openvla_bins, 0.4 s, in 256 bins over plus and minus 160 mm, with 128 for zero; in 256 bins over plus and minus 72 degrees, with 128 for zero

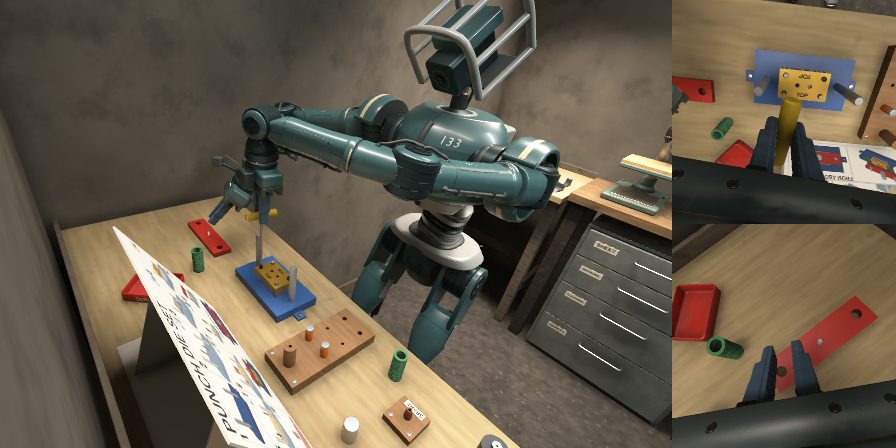R -330 -17 939, -69 69 23, -25 -51 82, 18. L -168 -19 780, -12 85 51, 54 48 -69, 16. Base. Camera 594, 11 -86 -50

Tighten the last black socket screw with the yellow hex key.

128 128 128 128 128 128 41 128 128 129 137 59 87 1 128 128 128
